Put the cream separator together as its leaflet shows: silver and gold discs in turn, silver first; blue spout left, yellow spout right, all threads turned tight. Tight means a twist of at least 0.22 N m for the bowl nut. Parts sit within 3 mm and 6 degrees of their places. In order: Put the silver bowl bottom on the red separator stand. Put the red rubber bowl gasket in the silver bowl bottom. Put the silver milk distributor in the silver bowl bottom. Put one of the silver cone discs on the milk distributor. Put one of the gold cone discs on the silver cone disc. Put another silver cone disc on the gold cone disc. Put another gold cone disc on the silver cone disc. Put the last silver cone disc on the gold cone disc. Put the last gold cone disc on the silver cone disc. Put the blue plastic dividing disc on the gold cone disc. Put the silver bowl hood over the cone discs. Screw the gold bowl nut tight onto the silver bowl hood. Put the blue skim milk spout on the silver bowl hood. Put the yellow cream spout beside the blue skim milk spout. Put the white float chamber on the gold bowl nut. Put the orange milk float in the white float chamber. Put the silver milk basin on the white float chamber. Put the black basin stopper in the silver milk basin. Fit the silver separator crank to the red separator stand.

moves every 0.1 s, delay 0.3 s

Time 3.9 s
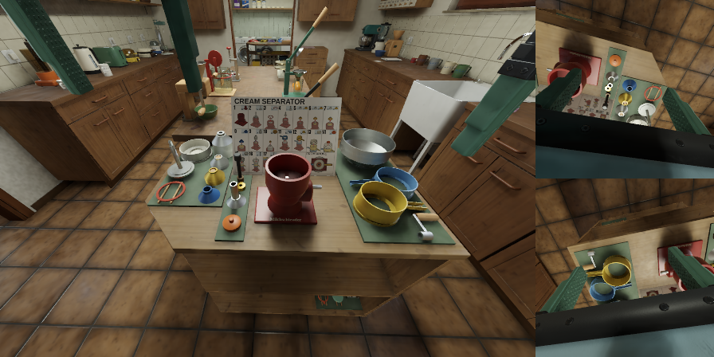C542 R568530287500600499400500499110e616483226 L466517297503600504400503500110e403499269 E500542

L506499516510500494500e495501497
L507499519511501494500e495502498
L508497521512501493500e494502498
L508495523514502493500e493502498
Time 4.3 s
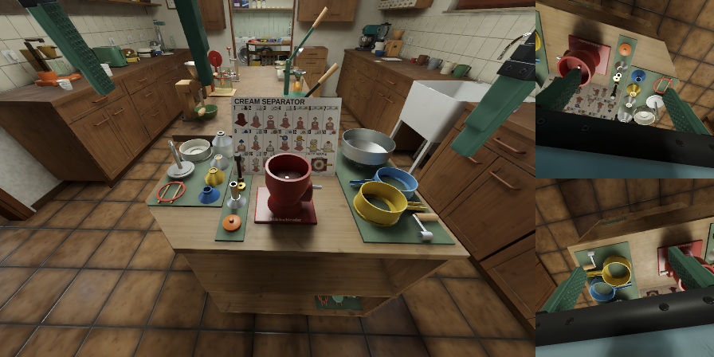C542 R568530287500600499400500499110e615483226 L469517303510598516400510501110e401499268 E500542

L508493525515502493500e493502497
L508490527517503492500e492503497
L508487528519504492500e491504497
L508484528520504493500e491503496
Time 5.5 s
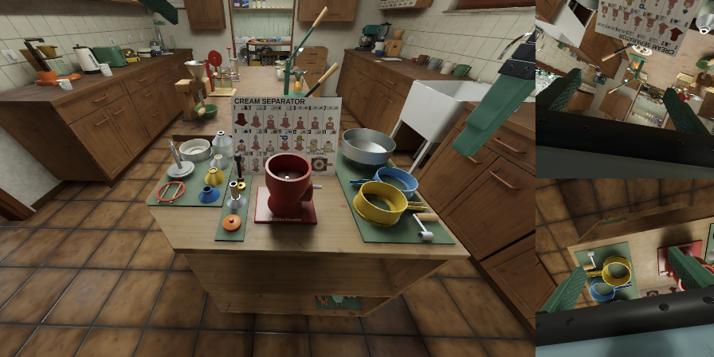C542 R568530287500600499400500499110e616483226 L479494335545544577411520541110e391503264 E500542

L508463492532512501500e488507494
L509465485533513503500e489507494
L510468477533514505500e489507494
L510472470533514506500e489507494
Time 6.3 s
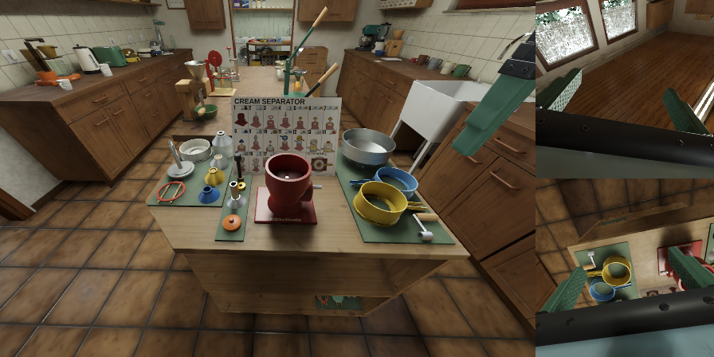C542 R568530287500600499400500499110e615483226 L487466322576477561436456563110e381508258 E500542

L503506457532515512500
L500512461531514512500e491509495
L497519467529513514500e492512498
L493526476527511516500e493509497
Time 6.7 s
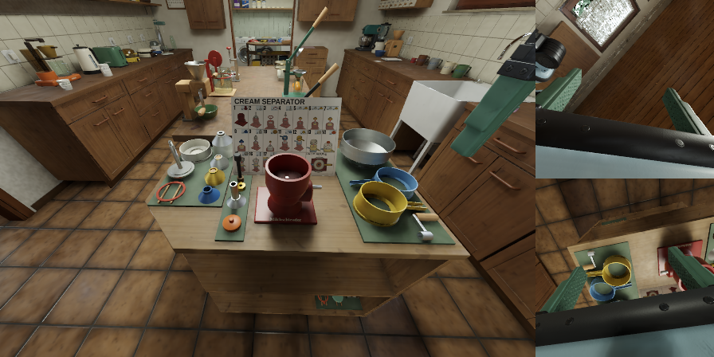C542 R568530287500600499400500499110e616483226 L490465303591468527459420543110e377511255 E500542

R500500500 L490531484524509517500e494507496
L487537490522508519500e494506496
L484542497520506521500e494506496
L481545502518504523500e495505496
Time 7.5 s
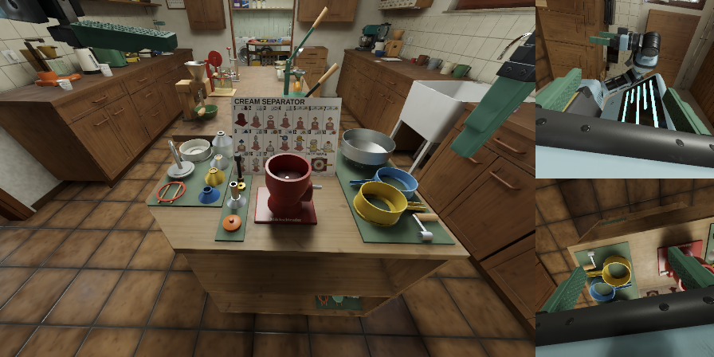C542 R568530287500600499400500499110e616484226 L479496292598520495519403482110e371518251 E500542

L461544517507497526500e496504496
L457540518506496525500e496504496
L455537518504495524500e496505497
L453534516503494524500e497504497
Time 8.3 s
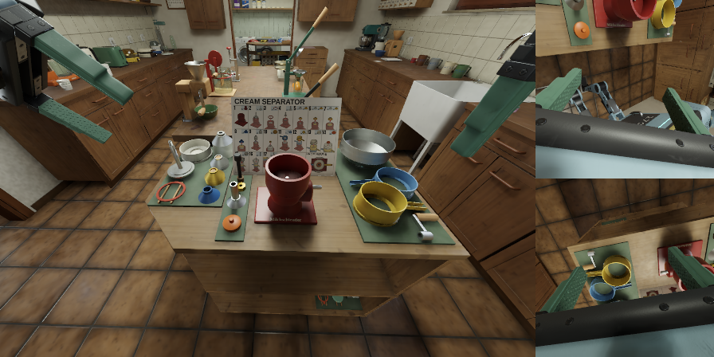C542 R568530287500600499400500499110e616484226 L443532306558581512580447472110e367523247 E500542

L459514506499492517500e498503498
L462511503498492516500e498503498
L465509501498493514500
L468507501498494512500
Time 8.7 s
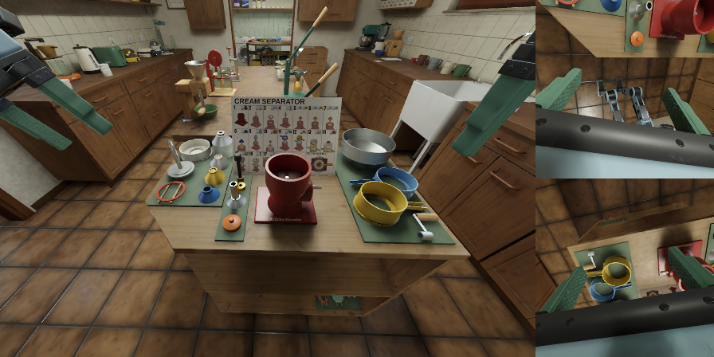C542 R568530287500600499400500499110e616483226 L423540310531594517594472483110e366525246 E500542

L472505500498494511500
L477503499499495509500
L481502499499496507500
L485502499499496506500
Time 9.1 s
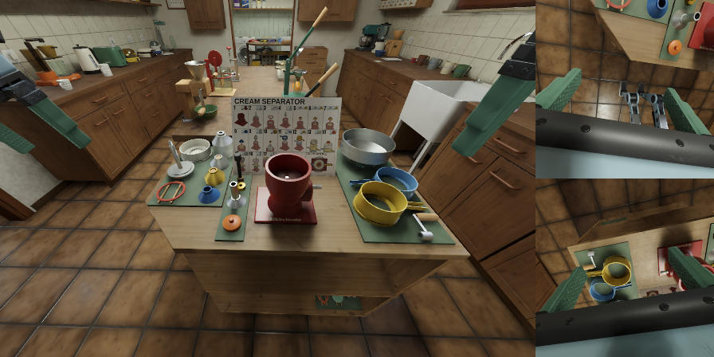C542 R568530287500600499400500499110e616483226 L408543310511598515599490494110e365525245 E500542

L489501499499497505500
L493501499499498503500
hold
L499500500
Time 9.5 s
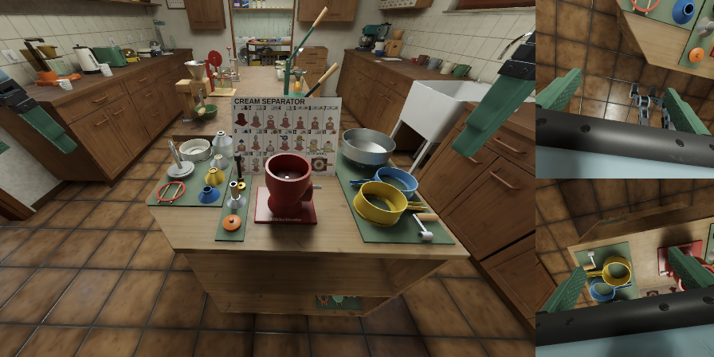C542 R568530287500600499400500499110e616483226 L401544309501599514600499500110e364526244 E500542

hold
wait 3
R500500501501500500500
R501501503
R501502505502500501500
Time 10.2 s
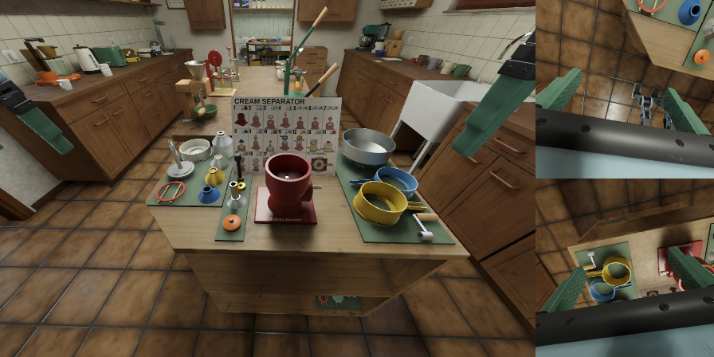C542 R568530287500600499400500499110e616483226 L400544309500599514600500501110e364526244 E500542

R501503508504499502500
R502503510505499502500e502501498
R503503512505499502500e501501498
R503504514506498502500e503502498
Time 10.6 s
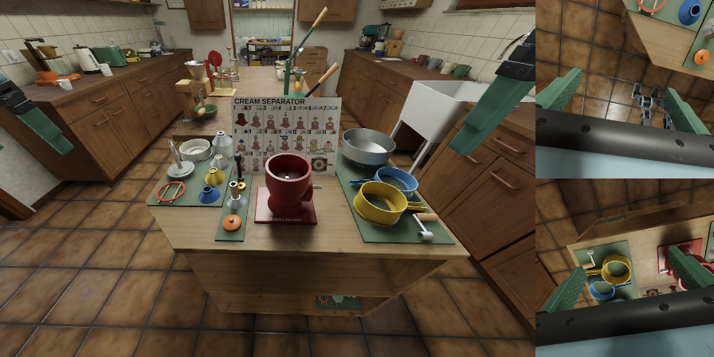C542 R568531288498600502400499499110e617484226 L400544309500599514600500501110e364526244 E500542

R504504516508498502500e505503498
R505504518509498502500e505504498
R505504520510497503500e505505498
R506504522511497503500e506505497
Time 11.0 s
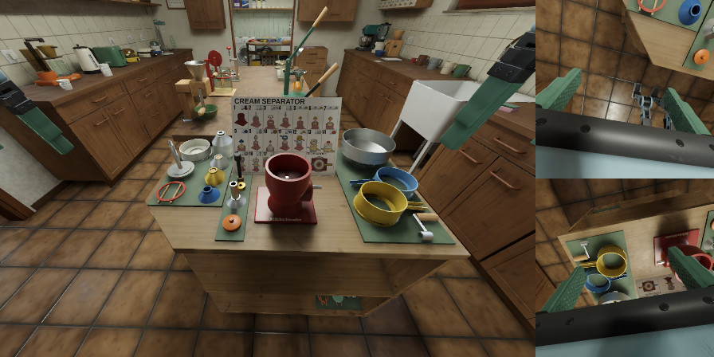C542 R570532294495599510400496496110e618485226 L400544309500599514600500501110e364526244 E500542

R507503523512497502500e506505497
R507503525513496502500e507505498
R508503526514495502500e507506497
R509502526514495502500e507507497
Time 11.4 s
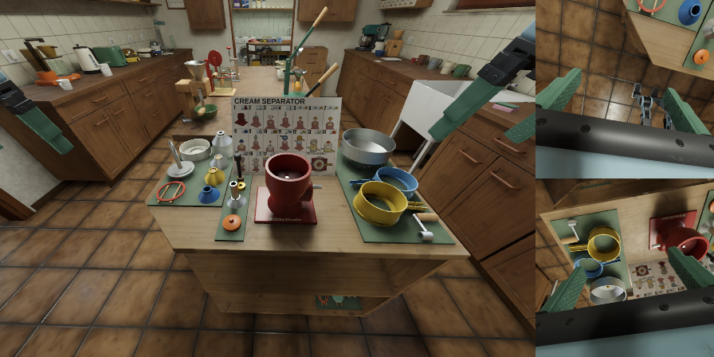C542 R572534303490596525401492491110e620487225 L400544309500599514600500501110e364526244 E500542

R509500527515494501500e508508497
R510498527517494500500e508508496
R510498526518493500500e509508496
R510498526518493500500e509509496
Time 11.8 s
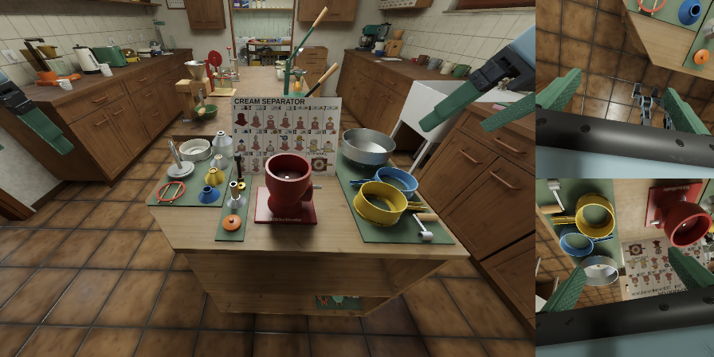C542 R576535315485589544402492482110e623490224 L400544309500599514600500501110e364526244 E500542

R510496525519492499500e508509497
R509495523519492498500e509510496
R508493521520491498500e509510496
R507494519521490497500e509511496
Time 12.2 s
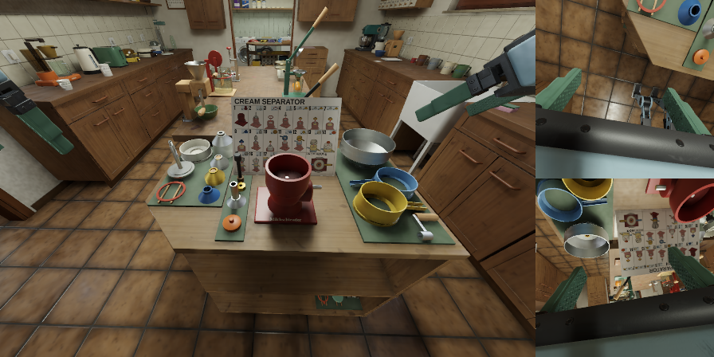C542 R580534327479574564404499471110e627494222 L400544309500599514600500501110e364526244 E500542

R506493516522490496500e509512496
R504492513522490496500e509512496
R503490509522490496500e509512496
R504486505523490496500e510514494
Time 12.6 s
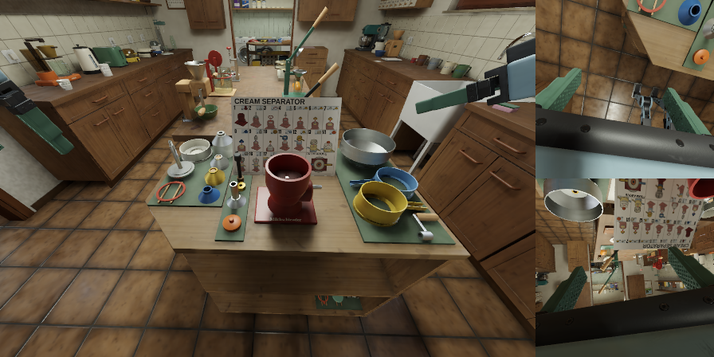C542 R583532336471552580410514459110e631499221 L400544309500599514600500501110e364526244 E500542

R506481500526490496500e511515491
R510473494528491496500e512518486
R514464487528492498500e513521482
R516461482526493500500e512523481
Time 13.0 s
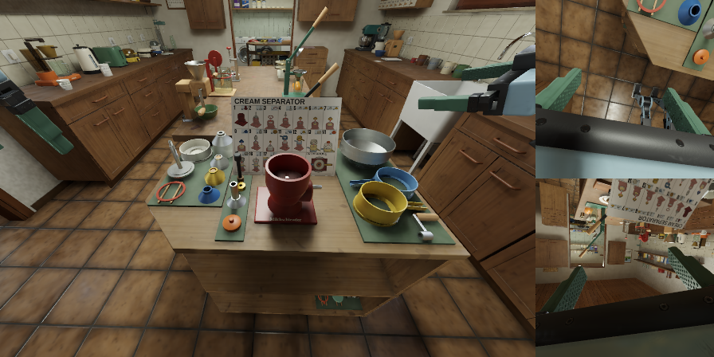C542 R585526339461524589418535454110e635505218 L400544309500599514600500501110e364526244 E500542

R514465478523493500500e511524483
R510470476520492499500e511526485
R505475475519490498500e510526489 L500500500
R500483474518489497500e509527493
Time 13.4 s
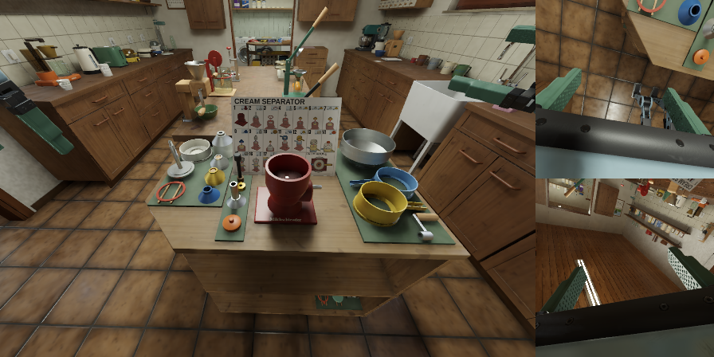C542 R591511333450489586424554463110e640514210 L400544309500599514600500501110e364526244 E500542

R496489473516488495500e508527496
R491495473515487494500e507527499
R487501473513486492500e505524503
R484506475511485491500e505524505
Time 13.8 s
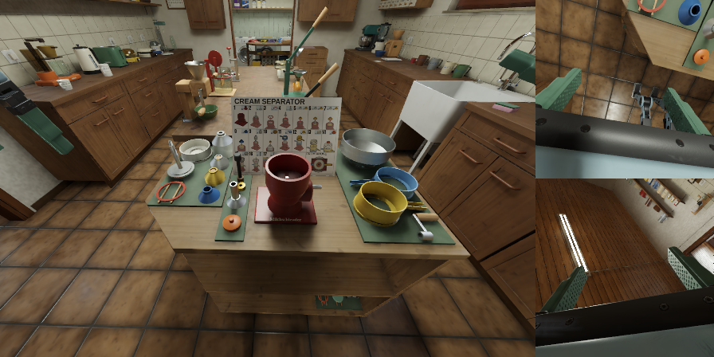C542 R593501321437469572432567469110e644526206 L400544309500599514600500501110e364526244 E500542

R483511476510484489500e504523509 Le500502502
R481517478509484487500e503521512
R479522480507485486500e503520513
R479525482506485485500e501516515
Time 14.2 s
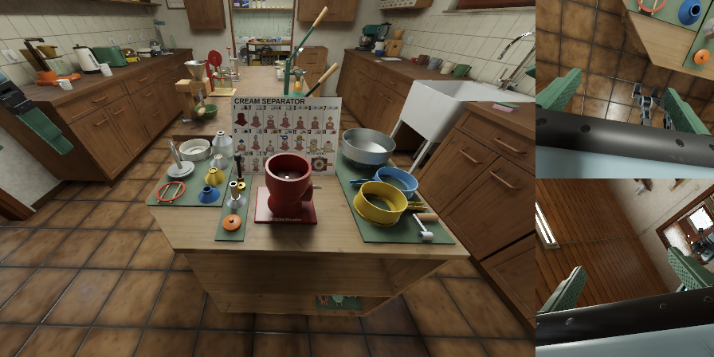C542 R587502310420466550448580470110e646536209 L400544309500599514600500501110e364526245 E500542

R480528484505485483500e500512517
R482531487503486481500
R484532489502487480500
R487533492502489479500e498505520 Le501500500
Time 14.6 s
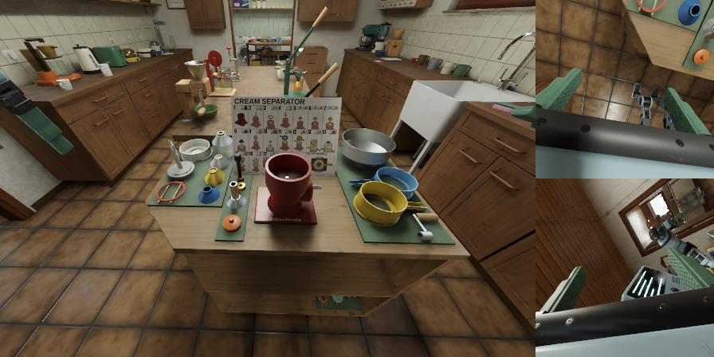C542 R578512301405482526474592471110e647543215 L400544309500599514600500501110e364527245 E500542

R490533495501490478500e498501519 Le500500499
R492534497501491476500e498500520
R496534500500493475500e497499520
R501530502500495476500e497496519
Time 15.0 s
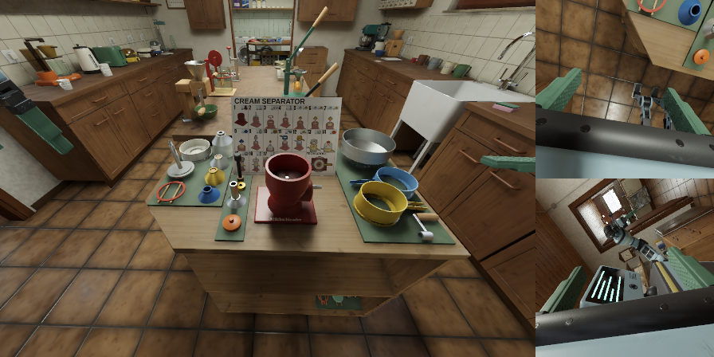C542 R572526296401510508508596472110e646546223 L400544309500599514600500501110e364527245 E500542

R504527504500497476500e496494518
R507524506500498476500e495491517 Le500500499
R510520507500500476500e494490516
R514517508500501476500e495489514 Le500501500
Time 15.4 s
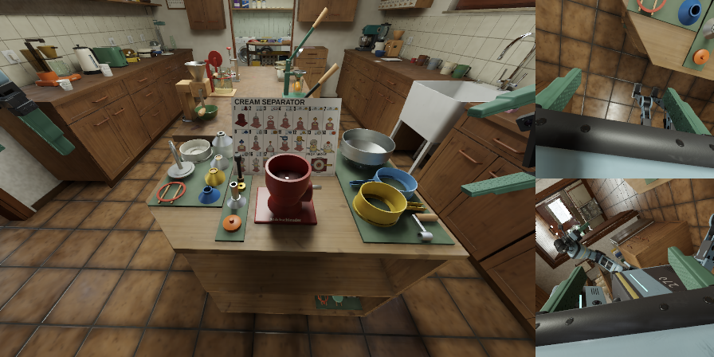C542 R571541297411546498544586475110e644545232 L400545309500599514600500501110e364527245 E500542

R516514510501502477500e495489512
R517510510501504478500e495489511
R518506510501505479500e494486511
R519503510501505480500e495485508
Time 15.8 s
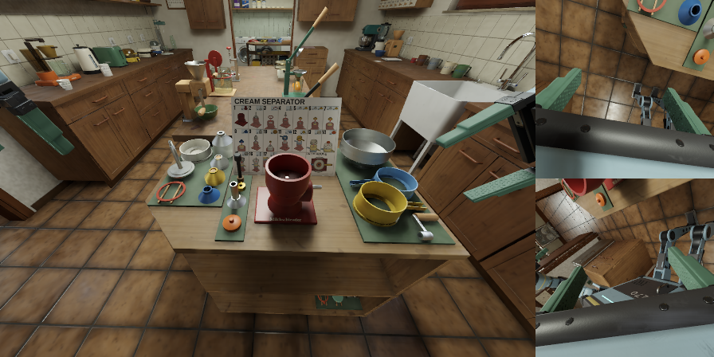C542 R576549300433574498572564475110e642540238 L400544309500599514600500501110e364526245 E500542

R519500510502506481500
R520498509502506482500
R519496508502506483500e495488506
R518494507502507485500e495487505
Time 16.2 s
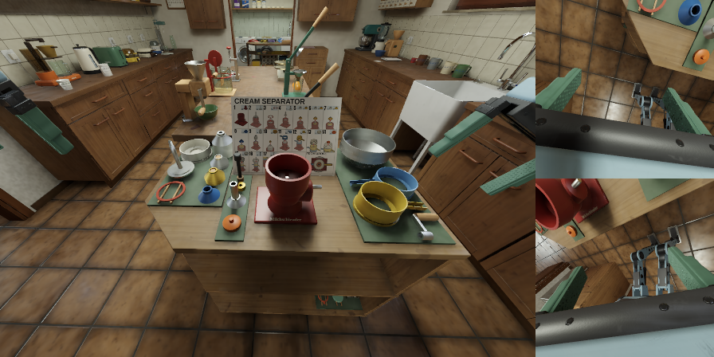C542 R584552304459591504587540470110e640534242 L400544309500599514600500501110e364526245 E500542

R517492506502507486500e496488503
R516492505502506487500e496489503
R514492504502505489500e497492502
R512492503502505491500e498494501
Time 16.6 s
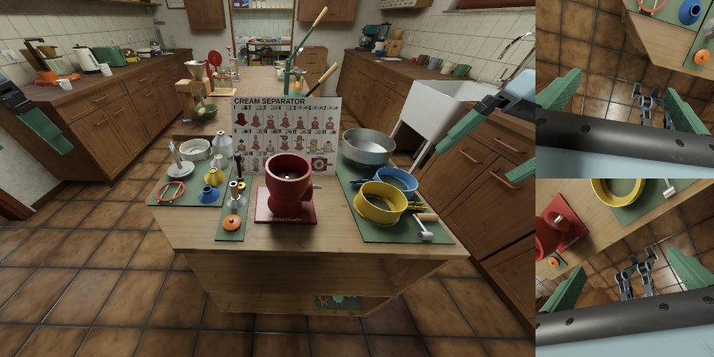C542 R592550308483598510590519462110e638529244 L400544309500599514600500501110e364526245 E500542

R510493503502505492500e498493500
R508494502502504493500
R507494501501503495500
R505495501501502496500
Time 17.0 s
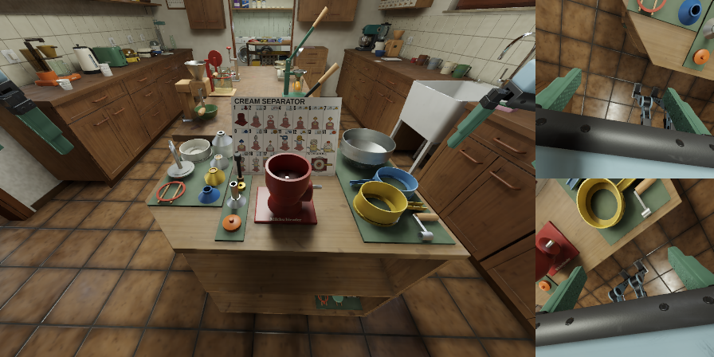C542 R598546310500599513589506455110e637525245 L400544309500599514600500501110e364526245 E500542

R503498501501502497500
hold
R501500500
hold
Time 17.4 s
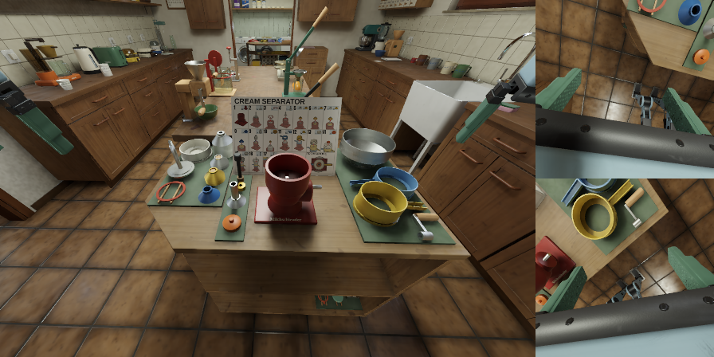C542 R601544310508599515587500451110e636524245 L400544309500599514600500501110e364526245 E500542

R500500500
hold
B505500499
B517500498
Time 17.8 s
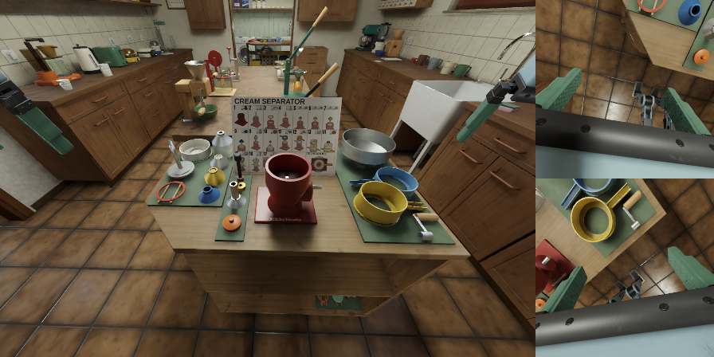C542 R601544310509598515587500450110e636524245 L400544309500599514600500501110e364526245 E500542

B532500496
B545501494
B553501493
B554500493
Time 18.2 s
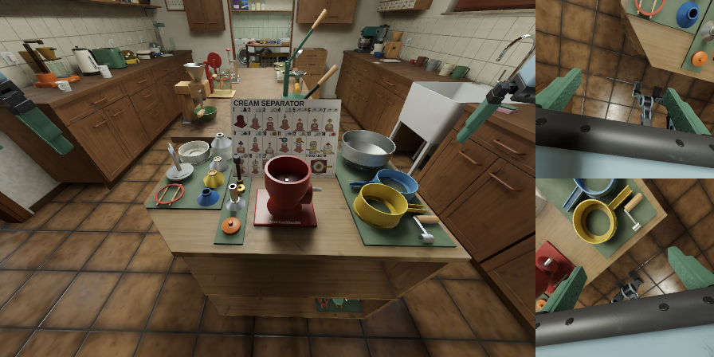C542 R601544310509598516587500450110e636524247 L400544309500599515600500501110e364526246 E500542

B549500493
B540500494
B526500496
B510500499
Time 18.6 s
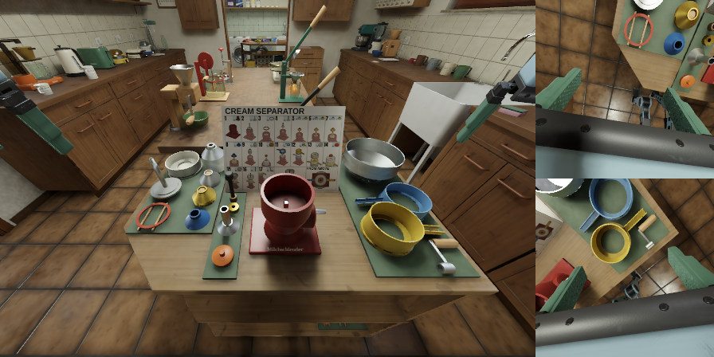C543 R601544310509598515587500450110e636524245 L400544309500599514600500501110e364526244 E500542

hold
hold
hold
hold
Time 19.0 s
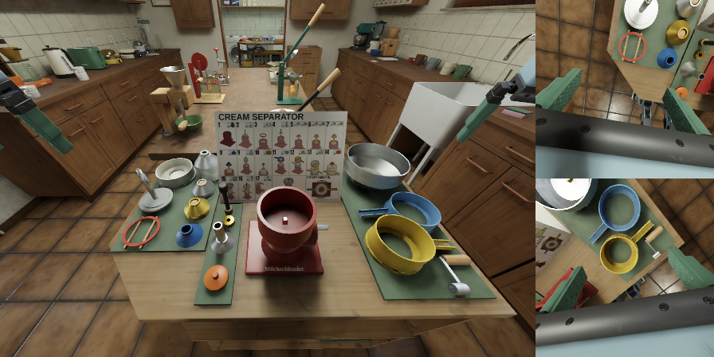C542 R601544310509599515587500450110e636524245 L400544309500599514600500501110e364526244 E500542

hold
hold
hold
hold
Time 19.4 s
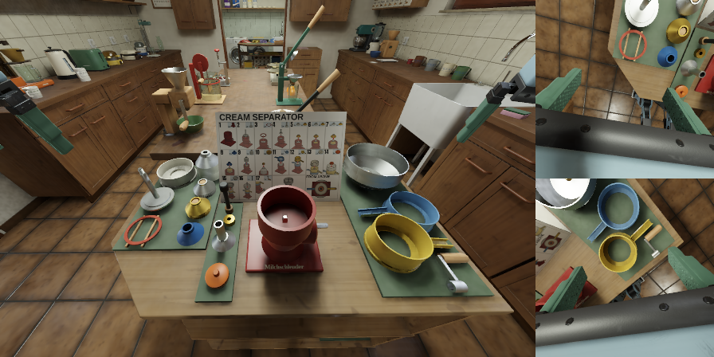C542 R601544310509598515587500450110e636524245 L400544309500599514600500501110e364526244 E500542

hold
R511502506 L502501513
R523506512 L505502527
R531517518 L508507540
